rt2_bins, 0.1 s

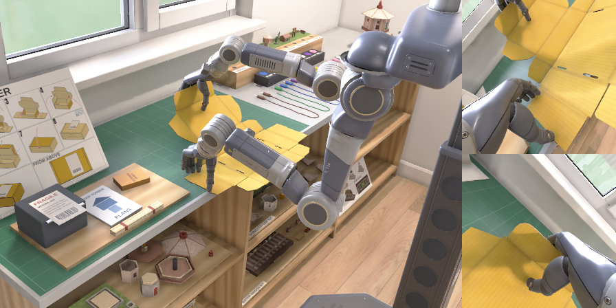R 713 13 861, 2 0 -100, 99 14 2, 54, tips 14 12 124, 21 82 125, 4 81 125, -13 83 122, -27 84 109. L 492 221 777, 1 0 -100, -89 46 -1, 80, tips 15 1 124, 21 -94 125, 4 -96 125, -12 -94 122, -27 -93 108. Base. Camera -292 1171 1572, 51 -70 -50, -78 -62 6

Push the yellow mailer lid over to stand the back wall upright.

0 129 128 128 128 128 128 110 128 128 128 128 128 128 128 128 128 128 128 128 128 128 128 128 128 128 128 128 128 46 128 128 128 128 128 128 128 128 128 128 128 128 128 128 128 128 128 128
